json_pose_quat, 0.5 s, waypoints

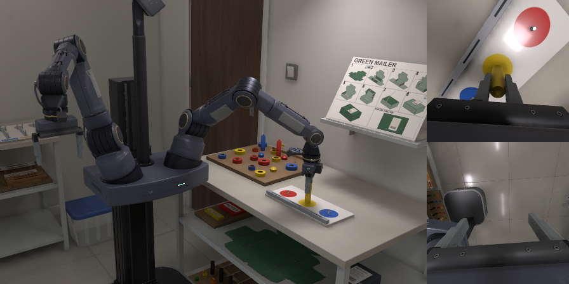R 282 -429 326, 0 0 -100, 0 -100 0, 110. L 482 470 74, -1 0 -100, -53 85 1, 23. Base. Camera 1526 -768 754, -77 56 -30, 59 81 1
{"right": {"position": [0.282, -0.429, 0.326], "rotation": [0.001, -1.000, 0.000, 0.001], "gripper": 0.110}, "left": {"position": [0.482, 0.470, 0.074], "rotation": [0.003, 0.276, -0.961, -0.002], "gripper": 0.023}, "base": [0.000, 0.000, 0.000]}

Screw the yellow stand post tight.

{"left": {"rotation": [0.003, 0.096, -0.995, -0.003], "gripper": 0.017}}
